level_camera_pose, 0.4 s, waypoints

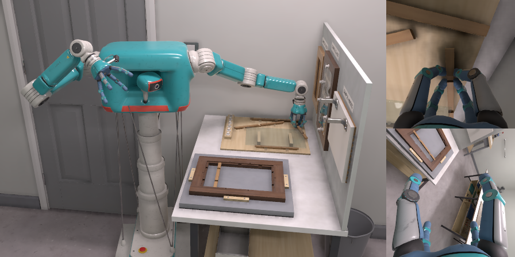R -293 522 1530, 68 62 -40, -23 -34 -91, 126, tips 0 -73 123, 72 0 123, 0 72 123, -72 0 123. L 564 939 2101, 0 100 -1, 67 1 75, 16, tips 0 14 123, 16 0 122, 0 -16 123, -14 0 122. Base. Camera 1769, 0 41 91, 100 1 0
R427631632568562460477466409126t500500500i500500500m500500500r500500500 L641735775500600499567501575016t500500500i500500500m500500500r500500500 B500500500

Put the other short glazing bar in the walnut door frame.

L645734776500600499556501583002t500483490i478500487m500524485r522500486
